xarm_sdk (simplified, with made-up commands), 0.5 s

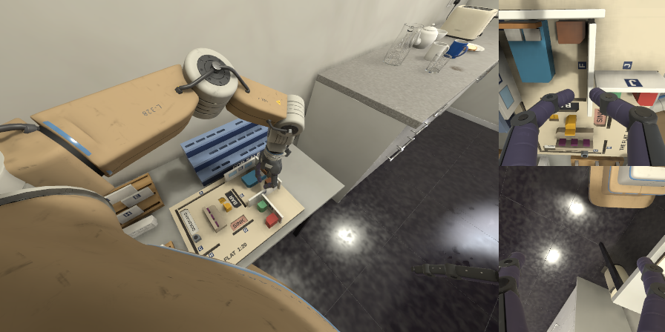R 284 -306 278, -1 0 -100, 0 100 0, 126, tips 0 -74 146, 0 74 147. L 421 155 113, -14 11 -98, -40 -91 -4, 16, tips 0 17 146, 0 -16 146. Base. Head 28 52. Camera 89 29 662, 54 30 -79, 48 -88 -1
right.set_servo_cartesian([283.7, -306.3, 277.6, 179.9, -0.3, 180.0])
right.set_gripper_position(850)
right.move_thumb(0.0, -74.4, 146.1)
right.move_index(0.0, 73.7, 146.7)
left.set_servo_cartesian([420.7, 155.4, 112.6, -177.6, 9.8, -23.3])
left.set_gripper_position(111)
left.move_thumb(0.0, 16.7, 146.2)
left.move_index(0.0, -16.3, 146.4)
base.move(0.0, 0.0, 0.0)
head.move(28.5, 51.7)

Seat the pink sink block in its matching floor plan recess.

right.set_servo_cartesian([279.7, -300.3, 280.5, 180.3, 0.0, 180.0])
right.move_index(0.0, 73.6, 146.8)
left.set_servo_cartesian([416.9, 160.7, 113.5, -177.8, 9.4, -23.3])
left.move_thumb(0.0, 16.6, 146.2)
left.move_index(0.0, -16.4, 146.3)
base.move(-35.8, 20.2, 6.9)
head.move(28.4, 51.7)
